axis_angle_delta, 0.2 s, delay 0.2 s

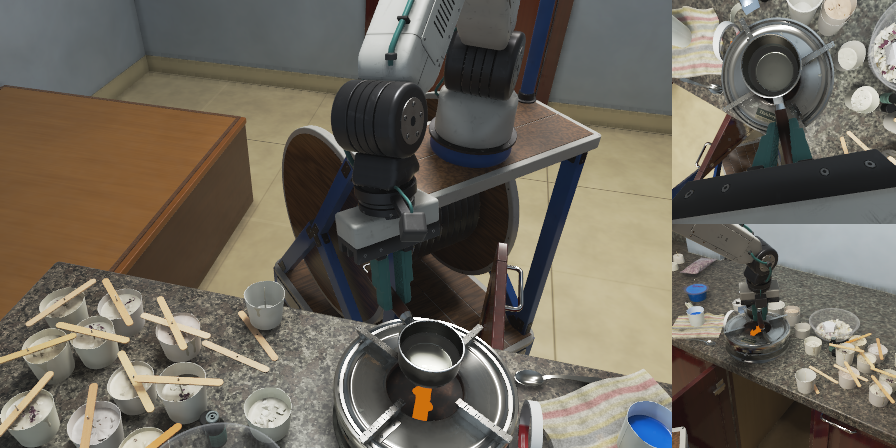R 615 -501 159, 24 -1 -97, -4 -100 0, 16. Camera 1007 -813 666, -67 40 -62, 50 86 0

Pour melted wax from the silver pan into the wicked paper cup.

position: -1.9 0.0 0.0; rotation: -0.06 -0.08 -0.99 3.8; gripper: 0.0
